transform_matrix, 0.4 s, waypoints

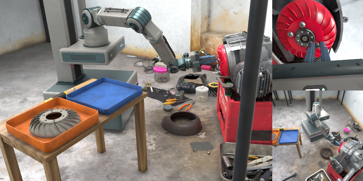R 747 -30 430, 98 13 18, -16 -16 98, 12. Base. Camera 746 -1589 952, -25 87 -42, 97 25 -6
matrix: -0.153 -0.155 0.976 0.747 0.979 -0.155 0.129 -0.030 0.132 0.976 0.176 0.430; gripper: 0.012
base: 0.000 0.000 0.000

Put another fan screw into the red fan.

matrix: -0.153 -0.156 0.976 0.753 0.979 -0.156 0.129 -0.029 0.132 0.975 0.176 0.431; gripper: 0.000
